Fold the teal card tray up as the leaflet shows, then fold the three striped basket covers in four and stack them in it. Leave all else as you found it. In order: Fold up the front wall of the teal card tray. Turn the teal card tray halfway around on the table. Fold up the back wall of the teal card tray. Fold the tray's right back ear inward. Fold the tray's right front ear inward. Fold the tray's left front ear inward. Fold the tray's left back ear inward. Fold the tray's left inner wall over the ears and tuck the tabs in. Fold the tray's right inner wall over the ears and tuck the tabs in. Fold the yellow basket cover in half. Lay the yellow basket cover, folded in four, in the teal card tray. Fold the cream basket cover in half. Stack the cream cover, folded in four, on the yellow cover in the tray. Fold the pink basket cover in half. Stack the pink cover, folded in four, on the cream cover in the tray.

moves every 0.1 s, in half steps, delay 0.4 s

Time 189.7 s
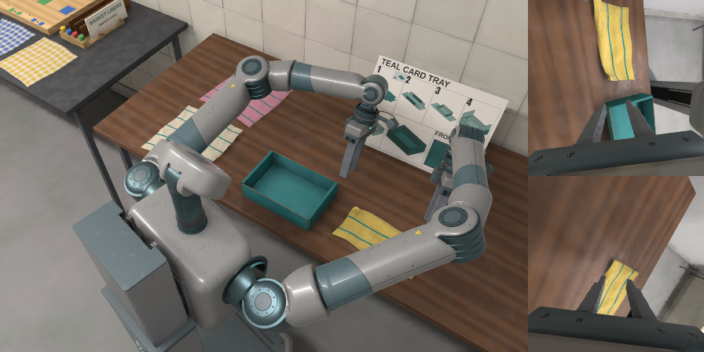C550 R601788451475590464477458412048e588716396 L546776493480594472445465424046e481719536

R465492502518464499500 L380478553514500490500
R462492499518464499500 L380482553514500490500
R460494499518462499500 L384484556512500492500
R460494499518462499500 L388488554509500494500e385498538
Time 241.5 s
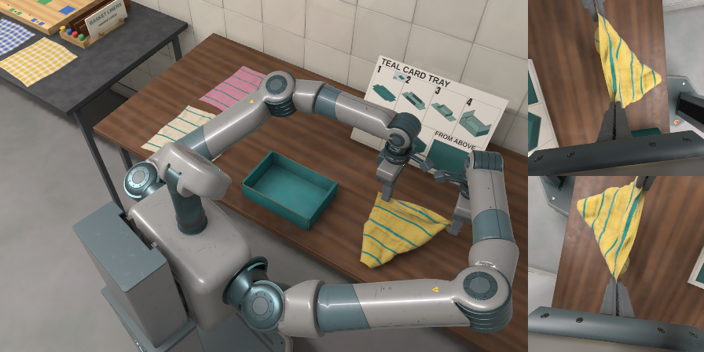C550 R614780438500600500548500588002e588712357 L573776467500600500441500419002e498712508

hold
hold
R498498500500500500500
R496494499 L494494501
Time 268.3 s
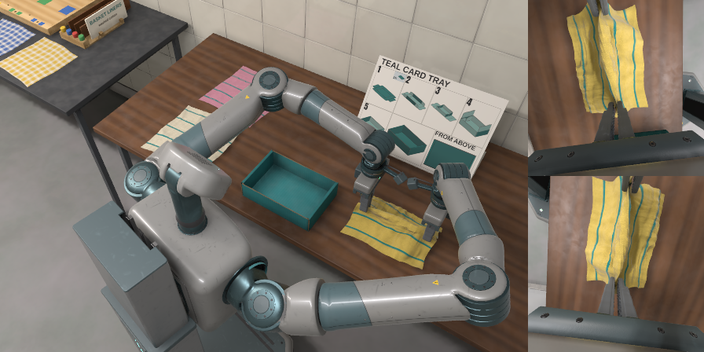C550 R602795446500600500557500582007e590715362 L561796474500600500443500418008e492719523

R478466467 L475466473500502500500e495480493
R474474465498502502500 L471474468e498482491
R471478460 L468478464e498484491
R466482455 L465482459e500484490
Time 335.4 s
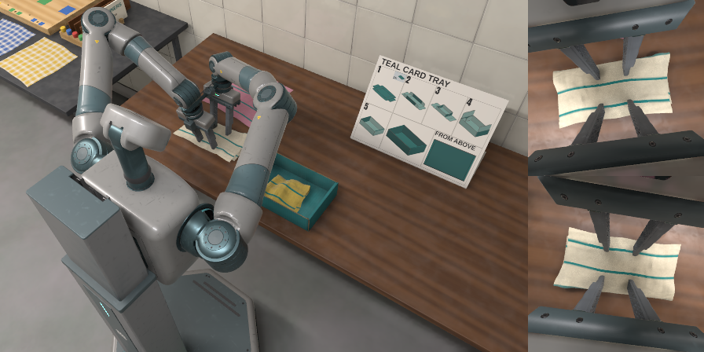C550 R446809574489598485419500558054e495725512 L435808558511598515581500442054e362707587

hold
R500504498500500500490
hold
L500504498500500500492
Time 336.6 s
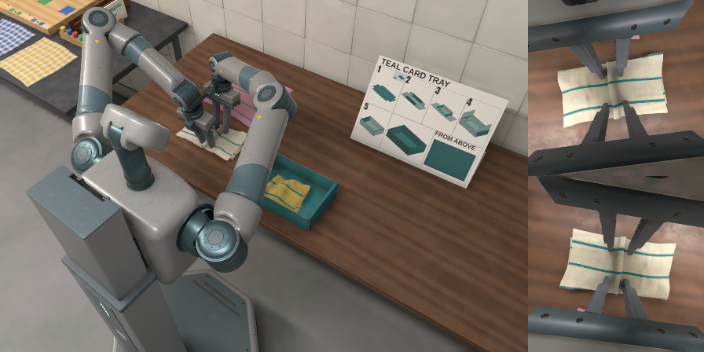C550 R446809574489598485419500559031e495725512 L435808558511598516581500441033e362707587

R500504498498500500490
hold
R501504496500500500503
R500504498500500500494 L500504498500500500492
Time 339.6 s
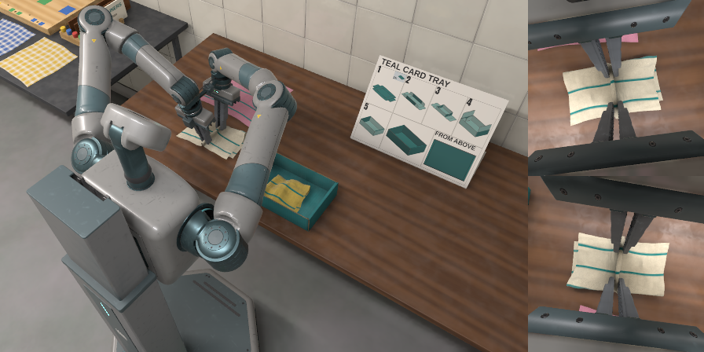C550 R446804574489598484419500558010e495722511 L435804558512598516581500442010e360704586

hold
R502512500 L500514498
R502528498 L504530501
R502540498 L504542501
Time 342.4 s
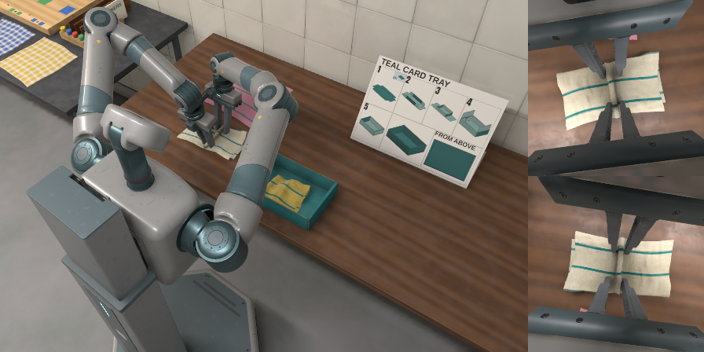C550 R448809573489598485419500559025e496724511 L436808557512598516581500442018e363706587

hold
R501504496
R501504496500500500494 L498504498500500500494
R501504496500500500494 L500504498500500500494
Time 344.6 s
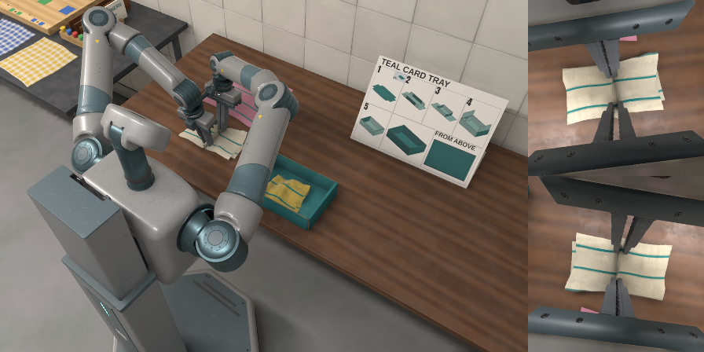C550 R448807573489598485419500559003e497723511 L436807557512598516581500442010e362706587

L497498493
hold
L497500493
L497500493
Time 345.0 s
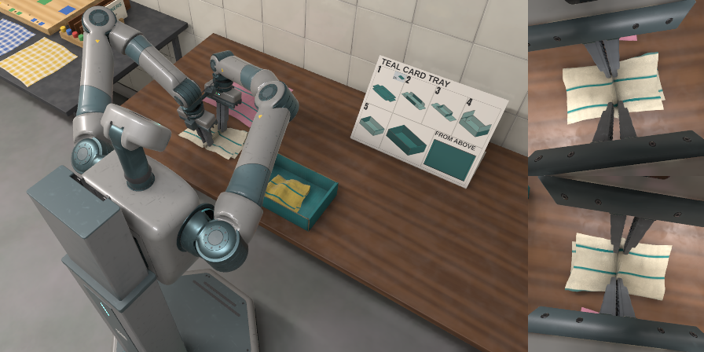C550 R448807573489598485419500559003e496723511 L436807557511598515581500442012e363705587

L497500493
L497498493
L497498493
L497498493
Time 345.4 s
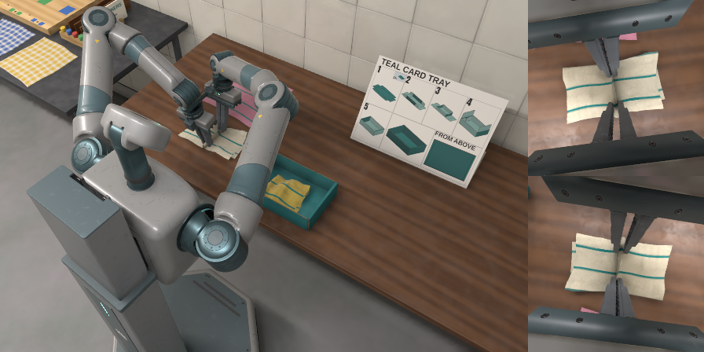C550 R447807573489598484419500559003e496723511 L436807557512598516581500442012e362706587

L497498493
hold
hold
hold
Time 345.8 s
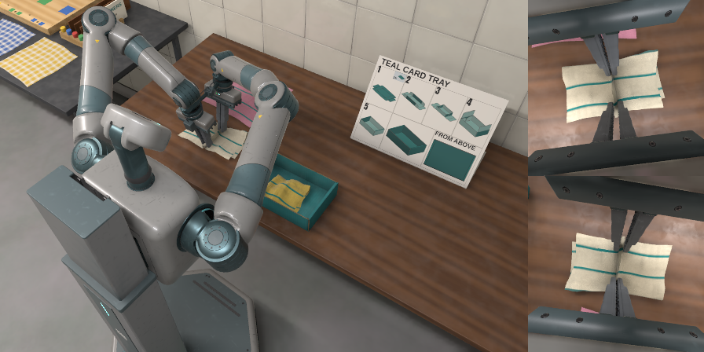C550 R447807573489598485419500559003e496723511 L435807556512598516581500442011e362706587

L502498498500500500510
L504498501500500500509
R500498498 L505498505
L505500507
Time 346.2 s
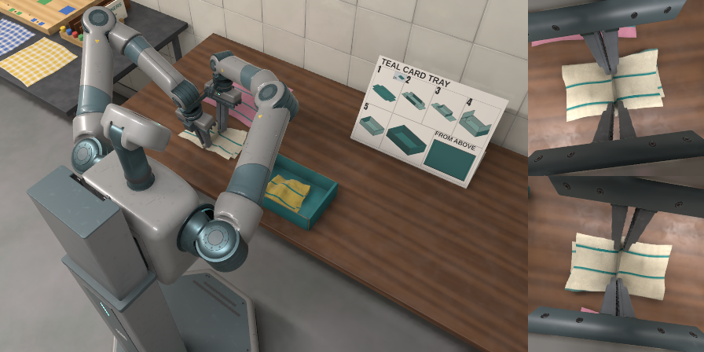C550 R447807573489598485419500559003e496723511 L435807556512598516581500442011e362706587

L507500507
L507502505
L506500503
hold
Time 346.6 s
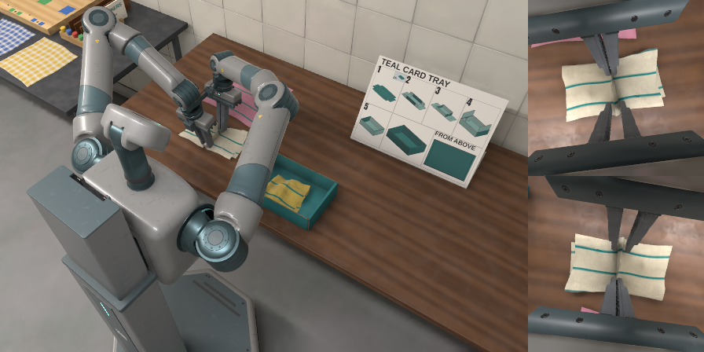C550 R448807573489598485419500559003e496723511 L435807556512598515581500442020e362706587

hold
L500498498500500500490
L500498498500500500490
L500498498500500500490
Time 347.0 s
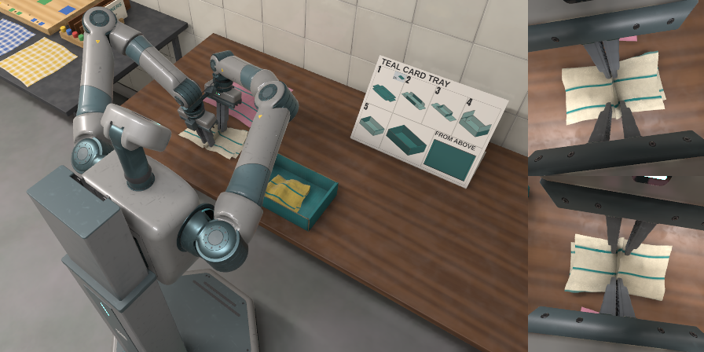C550 R448807573489598485419500559003e496723511 L436807558512598515581500442020e363706587

L500498498500500500494
L500498498502500500494
hold
hold
L499498496500500500500
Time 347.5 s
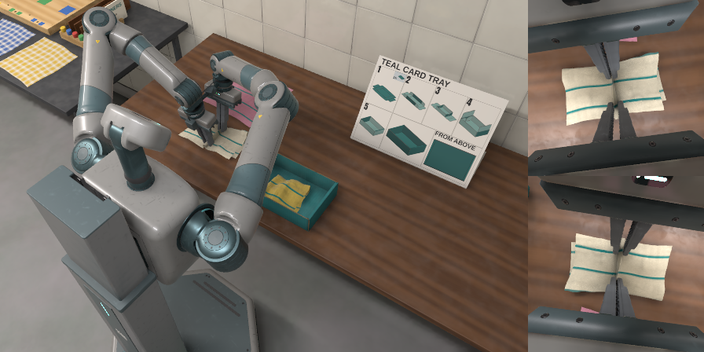C550 R448807573489598485419500559003e496723511 L436807558512598515581499442011e363706587

hold
hold
L500498498
hold
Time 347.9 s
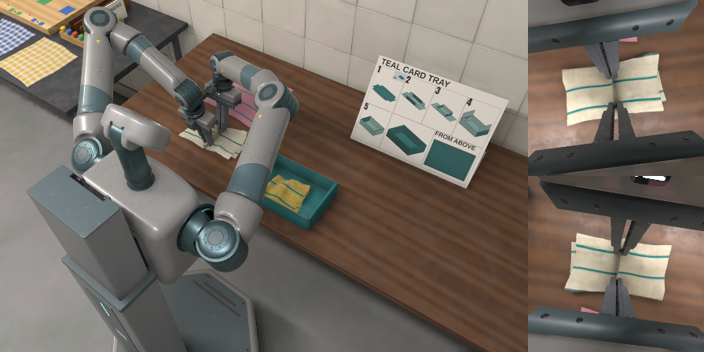C550 R448807573489598485419500559003e496723511 L437807558511598516581500442009e363706587

hold
R500496498 L500496498
R500494498 L499492496
R500486498 L499486494
R500480498 L497480493e495484493
R502472500 L497472493
R502468500 L497466493
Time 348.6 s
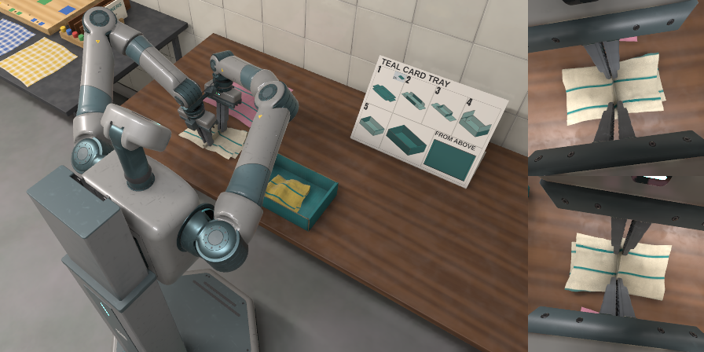C550 R448807573489598485419500559003e496723511 L436807558511598516581500442009e363706587

R502464500 L496464491
R502466498 L497464493
R502474498 L497474493
hold
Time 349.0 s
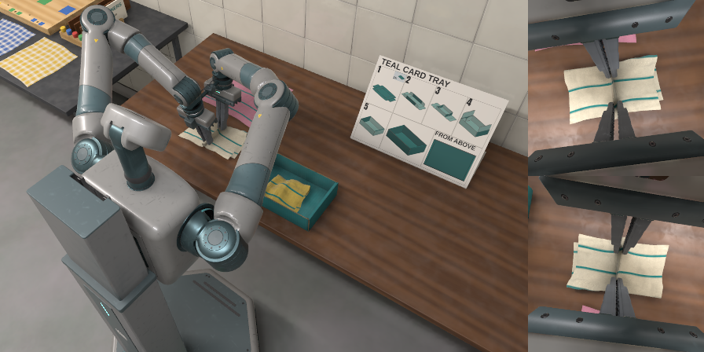C550 R447805573489598485419500559003e496721510 L436805557512598516581500442009e362704586

hold
hold
R500478498 L499478496
R501458496 L499458494
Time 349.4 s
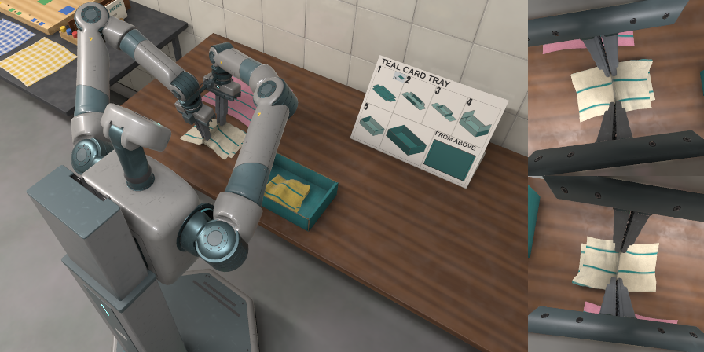C550 R448799573489598484419500559003e496719510 L436799557512598516581500442003e360701584

R501442494 L499442494
R501438492 L499438494
R503438493 L501438494
R503436493 L503438494500502500500e485470481
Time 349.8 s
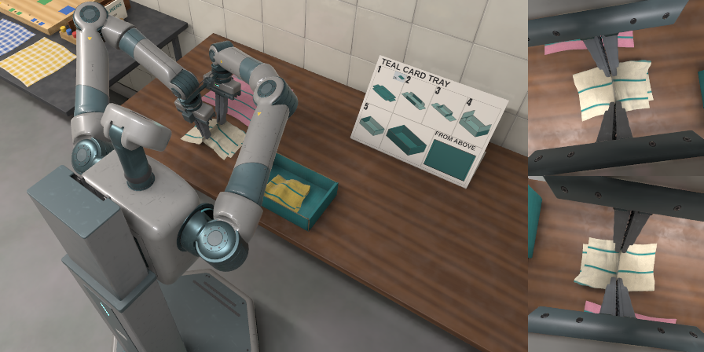C550 R447797573489598484419500559003e496718510 L436797557512598516581500442003e359700584

R504436491 L506438491
R509436485500502500500 L508436487
R514434478 L514434482
R520432471 L519432475
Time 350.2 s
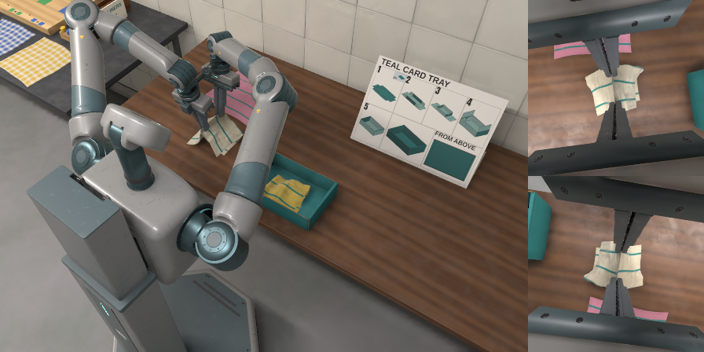C550 R447788572489598485419500559003e495713508 L436788556512598516581500442003e356696581

R525430464 L527432464
R532432457 L533432455
R538436450 L538438448e543454467
R542444447 L543444445e549454466
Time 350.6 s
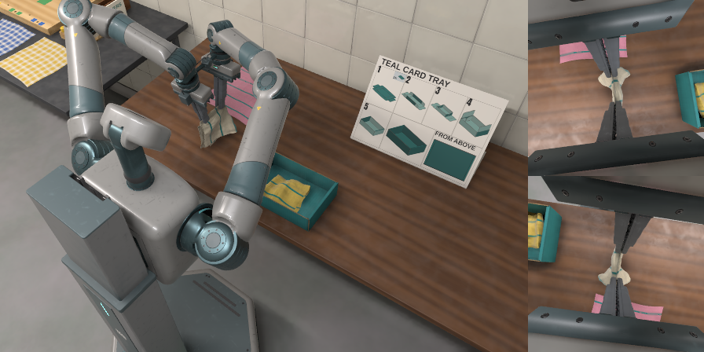C550 R449776570489598485419500559003e496707505 L437776555512598516581500441003e354690577

R545456443 L543458445e555460468
R545468443 L545468445e558466472
R545478443 L545478443e562472473
R548484442 L548484442e566474472
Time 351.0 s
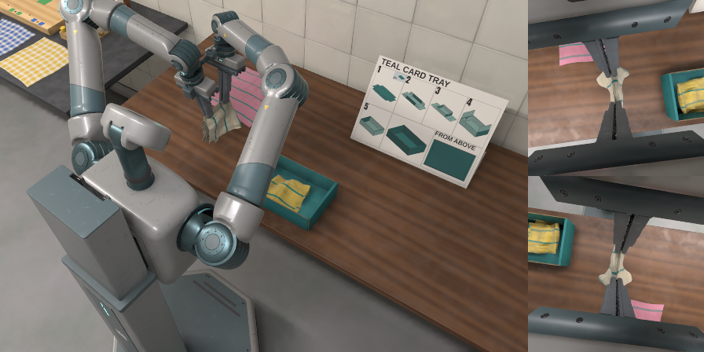C550 R454766564489598485420500559003e502699499 L442766548512598516581500441003e359682572

R550488440 L550486438e571474469
R555488437 L555488437e574476465
R557488435e554486441 L557490433e576478463
R560490432 L560490432e579480460
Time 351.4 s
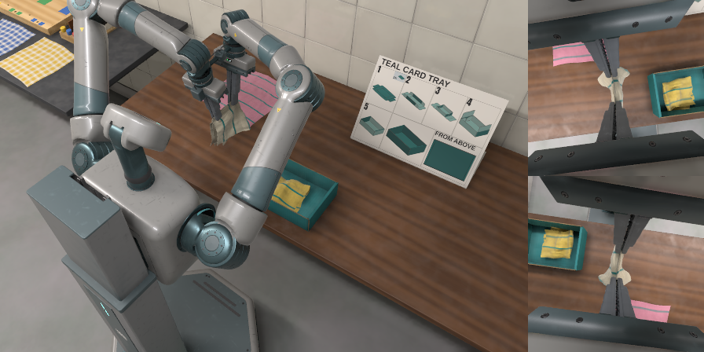C550 R463759554489598485420500559003e511694491 L451759538512598516581500441003e369675567

R560490432 L560492432e579482458
R562492432 L562492432e579486456
R562494432 L562494432e577490455
R562496432 L562494432e576492453
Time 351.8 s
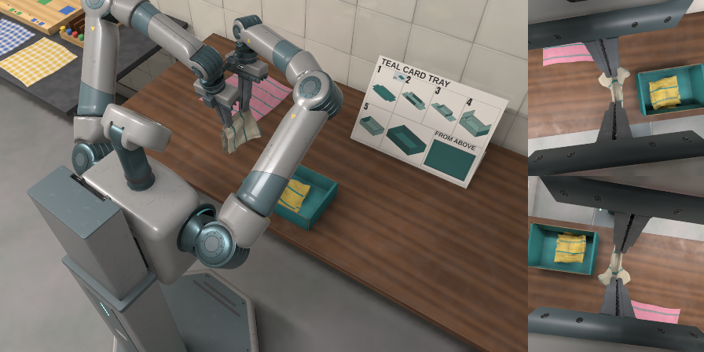C550 R472758543489598485420500559003e521692481 L461757528512598516581500441003e381670560

R561496434 L559496434e574496455
R561496436 L559496436e572498454
R558496440 L558498440e567502456
R555498443 L555500443e565504455
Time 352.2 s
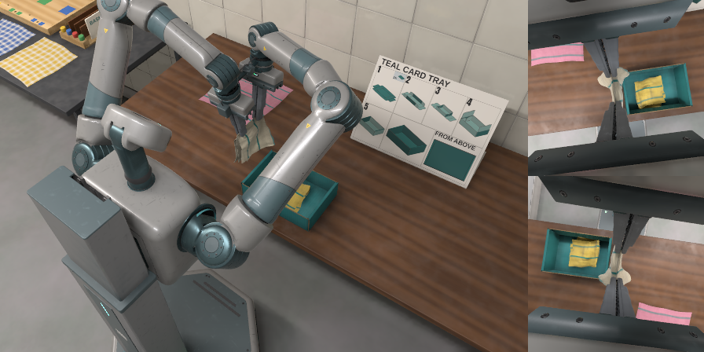C550 R483757532489598485420500559003e531690469 L471756516511598516581500441003e395667552

R555498445 L555500445e563506457
R553500445 L553500445e561508456
R553500447 L553500447e559510456
R552502449 L550502448e555512457
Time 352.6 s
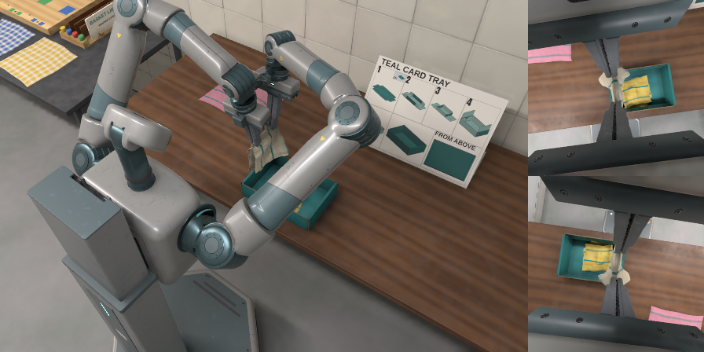C550 R494756521488598485420500559003e539691457 L482756505511598516581500441003e407666544

R550502452 L550502452e552514459
R549502454 L549504454e552516459
R547502456 L547504456e550516461
R547502456 L545504455e548516460
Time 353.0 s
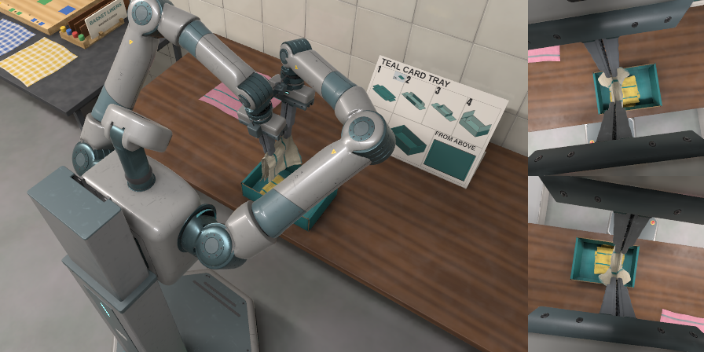C550 R504757512489598485420500559003e546693446 L492756496511598516581500441003e418666535

R545504457 L545504457e546518462
R542504461 L544504459e543520463
R542504463 L542504463e541520465
R539504467 L537504466e537520466
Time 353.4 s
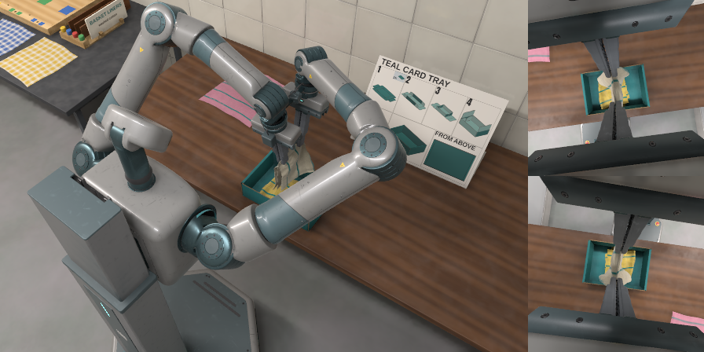C550 R513757504488598485420500559003e551695436 L501757488511598516581500441003e427668528

R525502476 L525502476e527514477
R510500488 Le514508488
hold
hold
